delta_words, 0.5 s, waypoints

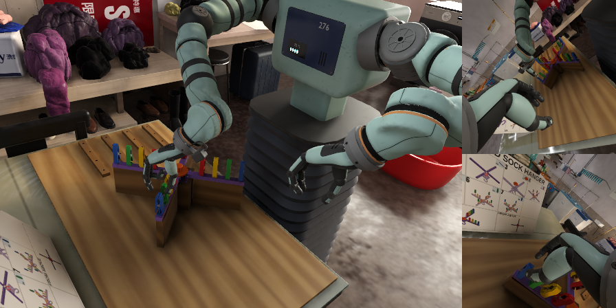R -114 508 601, -2 98 -17, -99 0 15, 15, tips 12 20 105, 12 59 106, 5 36 62. L 174 362 447, 0 100 1, 85 0 -53, 31, tips 12 -18 104, 18 -61 105, 4 -62 105. Base. Camera 703, 5 55 83, 100 -9 0

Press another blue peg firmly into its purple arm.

R down 3 tipaway 0 open 1t500500500i500500500m500500500 L near 1t500500500i500501500m500500500 B500500500
